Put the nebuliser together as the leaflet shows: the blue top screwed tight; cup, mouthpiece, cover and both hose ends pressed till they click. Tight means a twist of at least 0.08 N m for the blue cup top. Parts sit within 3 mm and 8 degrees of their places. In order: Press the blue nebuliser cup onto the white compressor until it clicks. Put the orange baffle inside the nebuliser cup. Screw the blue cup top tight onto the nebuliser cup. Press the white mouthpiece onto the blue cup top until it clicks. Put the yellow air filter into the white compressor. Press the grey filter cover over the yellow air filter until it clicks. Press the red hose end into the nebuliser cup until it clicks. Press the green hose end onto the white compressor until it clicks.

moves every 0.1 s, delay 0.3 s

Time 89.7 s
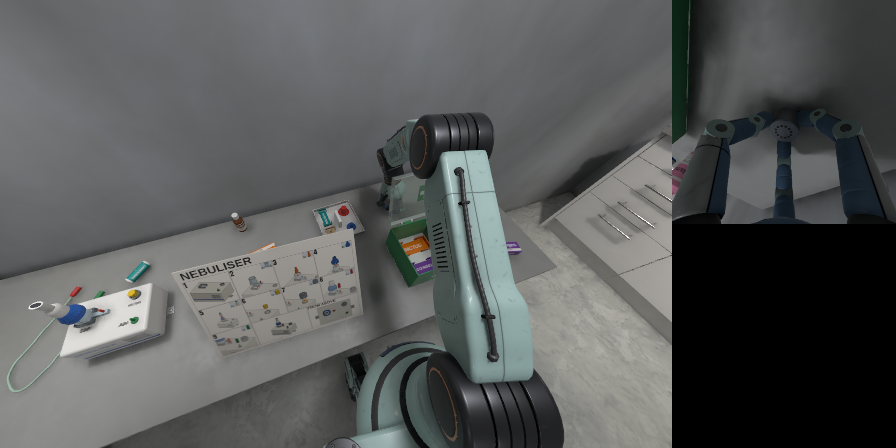C555 R559679392524597497464512593032t500477647i521512647m479512647e547560329

R499491500i488494495
R497481500
R490479500
R482480499500499501500
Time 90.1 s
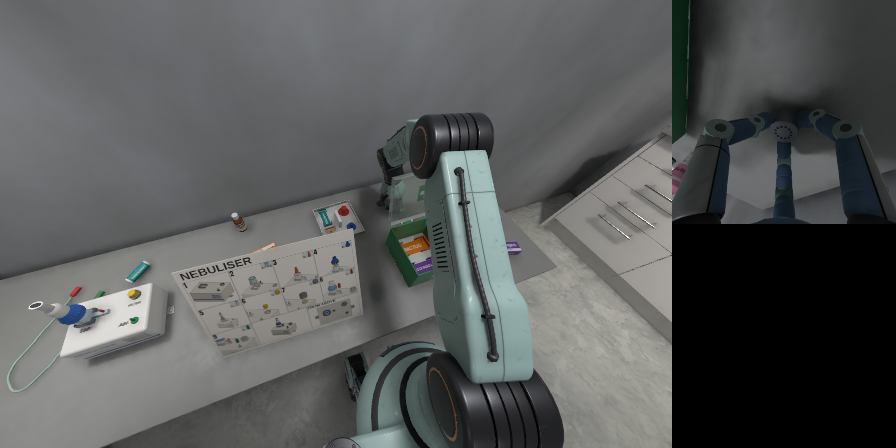C556 R559678392524597497464512593030t500478646i520511646m480512646e547560329

R472478499500496504500
R464475499500494507500
R458473497499491510500
R454471497499488513500
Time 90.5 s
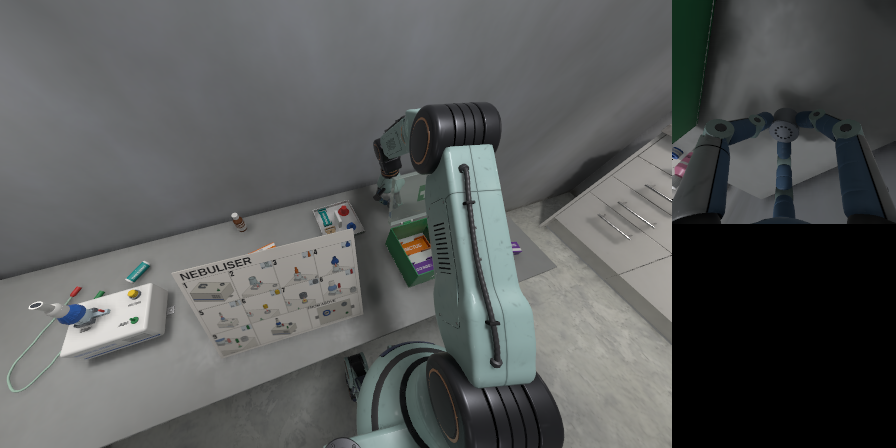C556 R553669391522597497463511592030t500478646i520512646m480512646e545555326

R455474498500489512500
R459478498501492509500
R467483499500495506500
R475486500
